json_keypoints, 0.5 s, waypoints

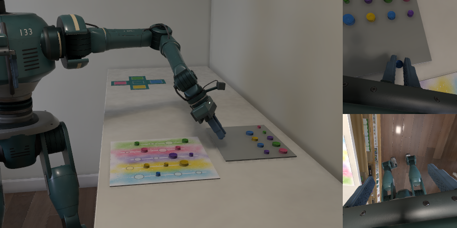R 347 -61 281, 0 0 -100, 0 -100 0, 110. L 401 591 55, 37 44 -82, 76 -66 -1, 16. Base. Camera 1334 -53 510, -85 42 -33, 45 90 0
{"right": {"points": [347.2, -60.6, 401.2, 347.3, 4.5, 281.2, 347.2, -125.5, 281.1]}, "left": {"points": [355.9, 538.3, 153.5, 414.3, 579.1, 55.3, 387.4, 602.5, 55.5]}, "base": [0.0, 0.0, 0.000]}

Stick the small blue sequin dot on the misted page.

{"right": {"points": [347.3, -60.7, 401.0, 347.4, 4.4, 281.1, 347.2, -125.6, 280.9]}, "left": {"points": [420.3, 426.5, 148.7, 477.6, 468.2, 50.7, 455.2, 488.1, 50.6]}}
